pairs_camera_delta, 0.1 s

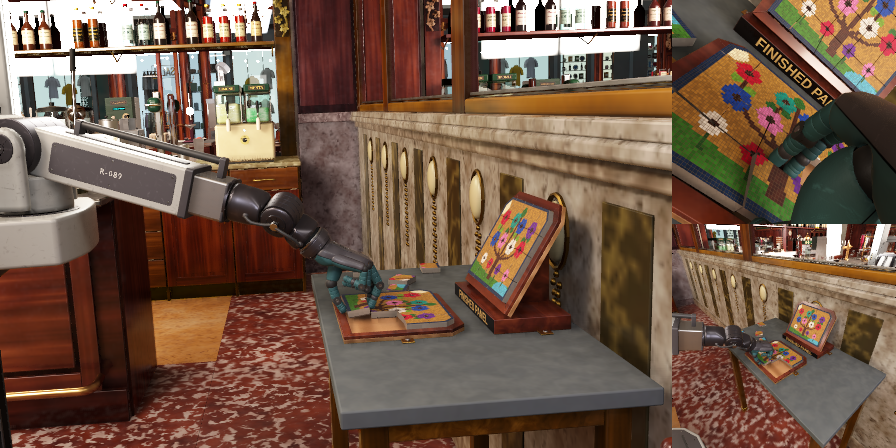R 45 153 1380, 18 97 17, 98 -19 4, 40, tips 15 15 122, 24 70 123, 7 70 123, -8 29 66, -17 31 56. Base. Camera 410, -4 -99 -16

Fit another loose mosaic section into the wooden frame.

position x=+0 y=+0 z=+0 grip=+1 thumb thumb_x=+0 thumb_y=+1 thumb_z=+0 index index_x=-1 index_y=+1 index_z=+0 middle middle_x=-1 middle_y=+1 middle_z=+0 ring ring_x=+0 ring_y=+0 ring_z=-1 little little_x=+0 little_y=+0 little_z=+1 | base forward=+0 left=+0 turn_left=+0.0
